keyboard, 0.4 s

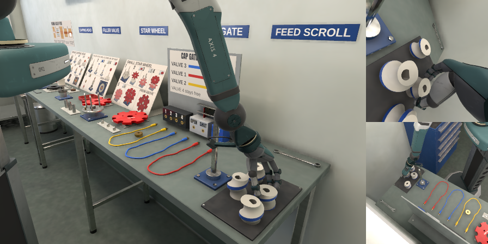R 227 399 542, 17 90 -41, 76 14 63, 61, tips 15 8 124, 24 85 126, 6 85 125. Camera 1268, 0 36 93, 100 -1 0

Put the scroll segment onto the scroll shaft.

> l1 x3 thumb 0 3 0 index 0 -3 0 middle 0 -3 0
